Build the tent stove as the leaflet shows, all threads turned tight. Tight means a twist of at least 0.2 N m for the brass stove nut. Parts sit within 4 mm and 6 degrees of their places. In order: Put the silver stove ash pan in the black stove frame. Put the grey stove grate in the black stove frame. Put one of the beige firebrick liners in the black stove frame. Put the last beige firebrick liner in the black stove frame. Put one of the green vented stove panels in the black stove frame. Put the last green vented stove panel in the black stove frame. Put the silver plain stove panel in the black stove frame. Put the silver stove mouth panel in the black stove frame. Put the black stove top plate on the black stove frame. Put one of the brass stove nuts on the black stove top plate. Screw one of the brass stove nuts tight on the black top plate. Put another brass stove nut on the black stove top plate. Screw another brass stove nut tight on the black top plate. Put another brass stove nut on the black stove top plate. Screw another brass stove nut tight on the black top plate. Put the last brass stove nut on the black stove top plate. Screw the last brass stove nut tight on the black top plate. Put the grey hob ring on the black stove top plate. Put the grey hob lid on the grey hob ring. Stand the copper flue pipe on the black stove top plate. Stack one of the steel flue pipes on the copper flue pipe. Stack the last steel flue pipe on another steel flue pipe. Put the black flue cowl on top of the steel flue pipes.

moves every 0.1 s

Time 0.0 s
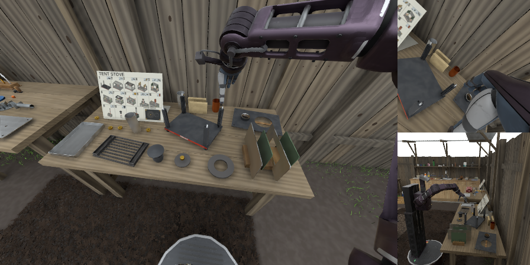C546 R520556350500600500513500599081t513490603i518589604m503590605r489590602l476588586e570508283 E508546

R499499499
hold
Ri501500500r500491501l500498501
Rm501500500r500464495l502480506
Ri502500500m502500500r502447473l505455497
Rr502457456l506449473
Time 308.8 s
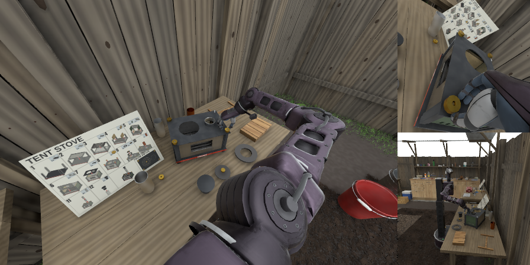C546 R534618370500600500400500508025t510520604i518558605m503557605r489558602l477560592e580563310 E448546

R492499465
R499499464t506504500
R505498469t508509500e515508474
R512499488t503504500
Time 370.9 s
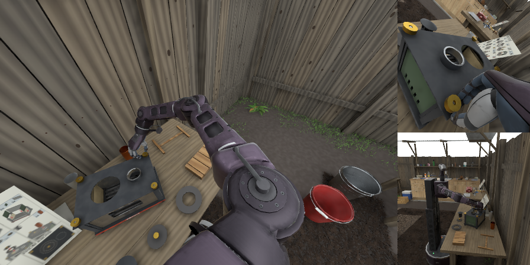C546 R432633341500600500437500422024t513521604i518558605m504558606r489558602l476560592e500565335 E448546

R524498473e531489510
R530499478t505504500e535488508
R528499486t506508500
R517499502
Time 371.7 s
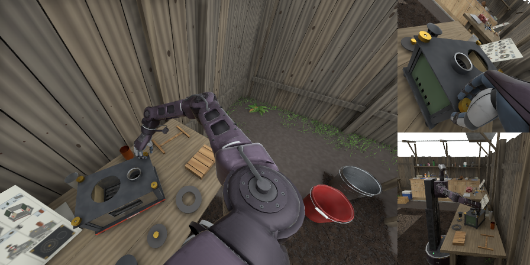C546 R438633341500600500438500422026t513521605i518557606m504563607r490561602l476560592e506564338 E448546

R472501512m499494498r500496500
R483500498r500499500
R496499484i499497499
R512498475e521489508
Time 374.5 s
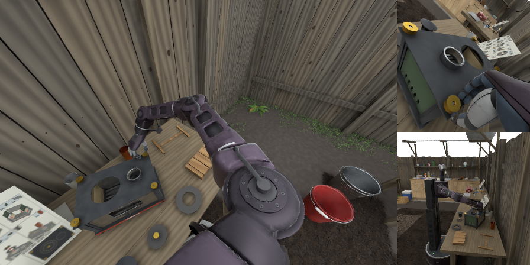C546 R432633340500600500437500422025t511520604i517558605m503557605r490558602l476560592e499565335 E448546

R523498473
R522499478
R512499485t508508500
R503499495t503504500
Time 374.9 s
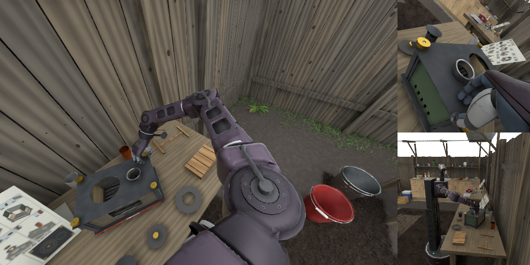C546 R438633334500600501437500422024t512520604i517558605m503557605r490558602l476560592e508562338 E448546

Rt500501500
hold
Rt499499500
hold
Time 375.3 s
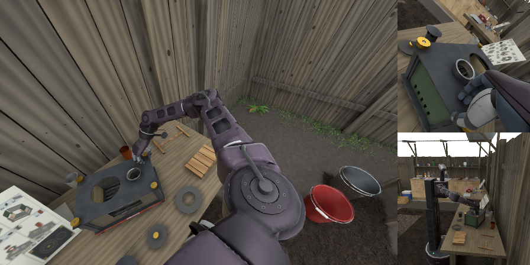C546 R438633334500600500437500422024t513521605i517558605m503557605r490558602l476560592e508562338 E448546

R507499499
R516499499
R515499506
R505499515
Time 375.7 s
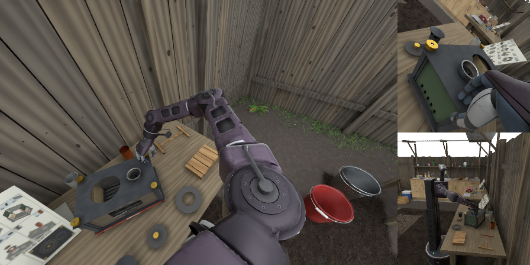C546 R442633336500600500437500422024t513521605i517558605m503557605r490558602l476560592e512561338 E448546

R488500522
R475500524e466507493
R470500520e462507491
R472501512r500496499e468505490
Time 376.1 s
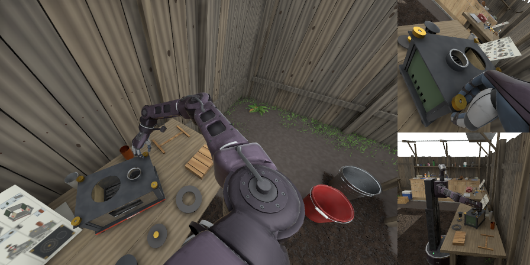C546 R434633344500600500438500422027t513521605i518562606m503559605r490558602l476560592e503564337 E448546

R483501498r500499500
R496500484
R512498475
R524498473
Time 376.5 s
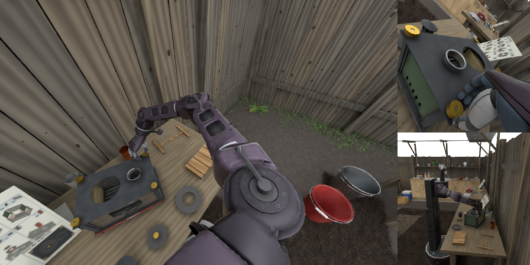C546 R434633338500600501437501422029t504516604i517558605m503557605r490558602l476560592e502564336 E448546

R530499478t506503500
R529498486t511509500e529493506
R517498502t503504499e516496502
R503500515t500501500e500501499
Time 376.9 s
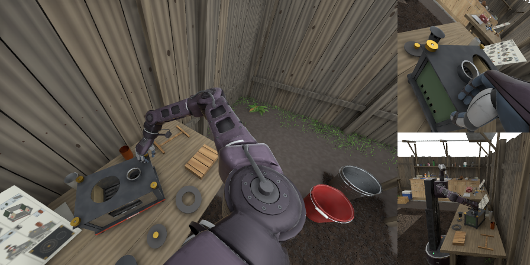C546 R442633336500600501437500422023t514522604i517558605m503557605r490558602l476560592e512561339 E448546

R487501523e481506496
R476501525e467509493
R471500520
R472499513r500496499
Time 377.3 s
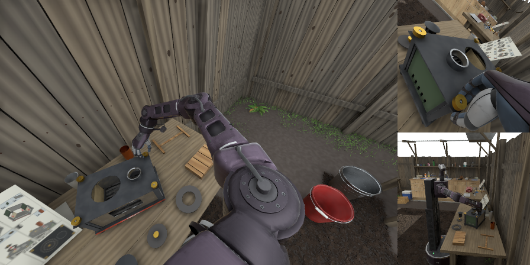C546 R435633343500600500438500422028t513521605i518562606m503561606r490559602l476560592e502564337 E448546

R483500498
R496500483
R512499475r500501500
R524498473
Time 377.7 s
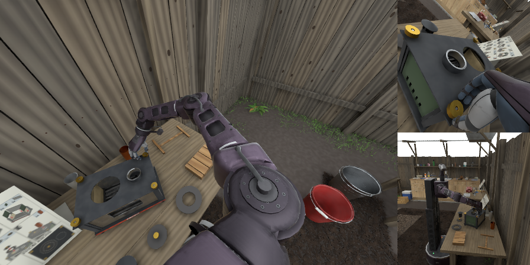C546 R433633339500600501437501422027t508518605i517558605m503557605r490558602l476560592e502564336 E448546

R530499478e535489508
R528498486t508508499
R517499502t502503499
R503500515t500501500
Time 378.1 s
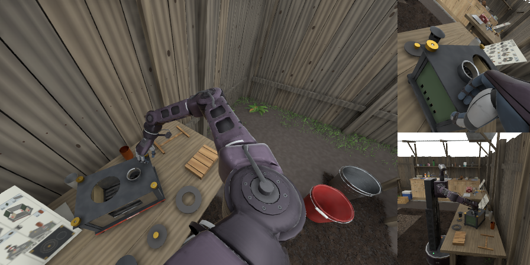C546 R442633336500600501437500422023t513521604i517558605m503557605r490558602l476560592e512561339 E448546

R487500524
R476500525
R470500520r499494499
R471500513r500495499
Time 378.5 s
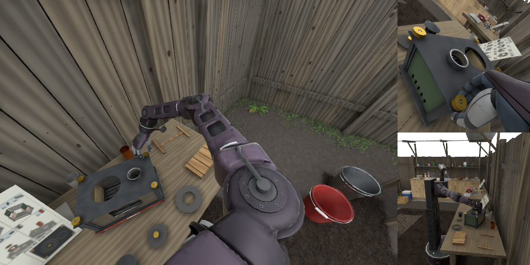C546 R434633344500600500438500422026t513521605i518562606m503559605r489559602l476560592e502565337 E448546

R481498505r500499500
R492495500
R498494498
hold
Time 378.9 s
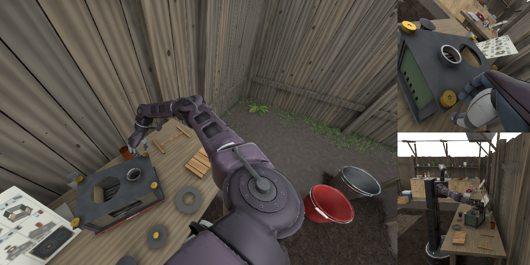C546 R431632344500600500437500422024t513521605i517558605m503557605r490558602l476560592e497565335 E448546

hold
hold
hold
Rt500499500i500501500
Rt500494501i501507502m500504501r500497499l501499500
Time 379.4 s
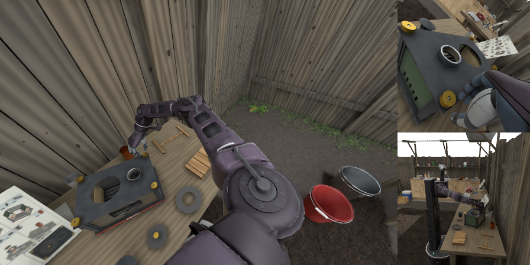C546 R431632344500600500437500422024t513521605i517558605m503557605r490558602l476560592e497565334 E448546

Rt500484501i501517502m501514502r501486490l502491497
Rt500475500i502526500m501524502r502477475l505479487
Rt500475498i502524497m502526499r502480460l506474469
Rt500483497i501514497m501519498l503483463
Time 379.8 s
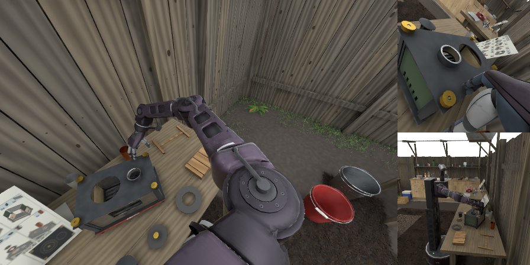C546 R431632344500600500437500422072t513497605i519584606m504580607r491535576l481538577e497565334 E448546

Rr500499481l501495474
Rl500500491
Rr500500498l500500498
R502499497t500514501i500490501m500490500r500500498l500500498
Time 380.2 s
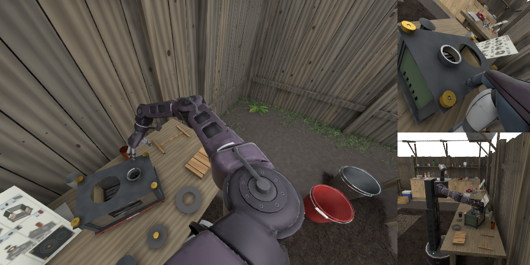C546 R431632344500600500437500422081t513490603i520588605m505589605r492533557l482532552e497565334 E448546

R507499494t500517501i500488501m500488500l500501498
R511499491t500515501i500488500m500488500e514494506
R512499490t500513500i500490500m500488500e514494506
R510499491t500507500i500489500m500488500e513494504
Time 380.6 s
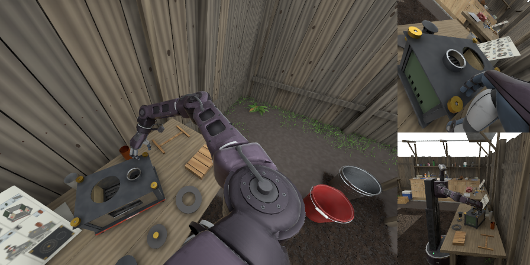C546 R434632342500600500437500422054t513508605i520574605m505575605r492533556l482533550e502563336 E448546

R505499494t500503500i500493500
Rt500507500i500499500m501500500r500500499l500500499
Rt500501500i500498500m501498500r500501500l501500500
Rt500503500i500497500m500497500
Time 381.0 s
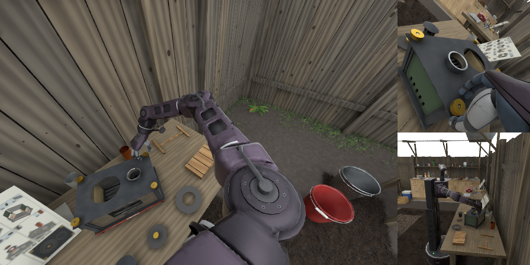C546 R435632341500600500437500422041t513515605i520568606m506568605r492534555l482533550e503562337 E448546

Ri500498500m500498500l500500501
Rt500505499i500498499m500498499l499500500
Rt500501500i500498500m500498500
Rt500504500i500497500m500497500r500500499l500500499
Rt500498500i500499500m500499500r500499500l501500500
Rt500498500
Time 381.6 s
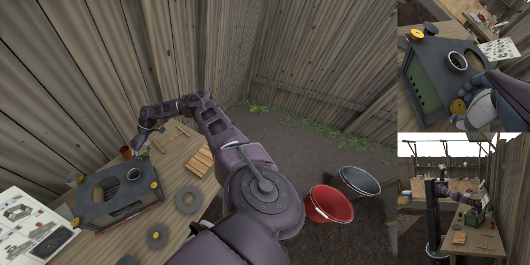C546 R435632341500600500437500422033t513518604i520563605m505563605r492534555l482533550e503562337 E448546

R501502498i500501500
R501503498
hold
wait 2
R499499499500499501500
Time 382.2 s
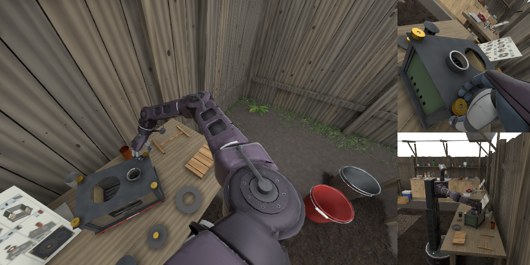C546 R435633340500600500437500422036t513515604i520563605m505564605r492533556l482533550e503563337 E448546

hold
R499500500
hold
R500499499
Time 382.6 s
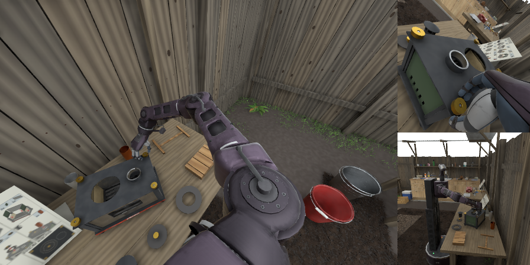C546 R435633341499600500438500422036t513515604i520563605m505564605r492533556l482533550e503563336 E448546

hold
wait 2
Rt500506500i500494500m500495500
Rt500512500i500488500m500489500
Rt500512500i500488500m500489500
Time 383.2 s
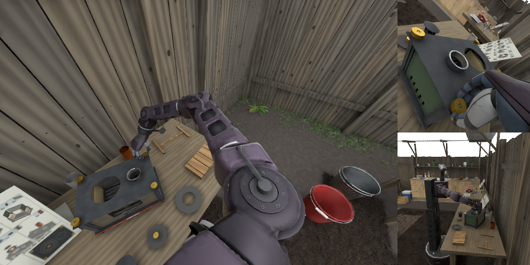C546 R435633341499600500438500422022t513522605i520556606m505556605r492533556l482533550e503563336 E448546

Rt500505499i500498499m500498499
Rt502517494i499493497m500495497r500501498l500500498
Rt504532485i498485494m499488494r500500497
Rt505539478i497480492m499484492
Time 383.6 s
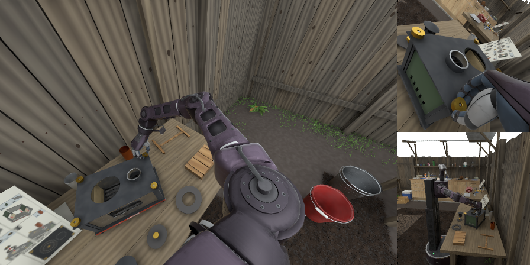C546 R435633341499600500438500422017t513525604i520556605m505554604r492534554l482533548e503563336 E448546

Rt505537479r500500498l501500498
R500499497500501500500t505538478i497476490m500483492r500500498
R500499497500505500500r500500498l501500498
R500499496499510500500r500500498l500500498
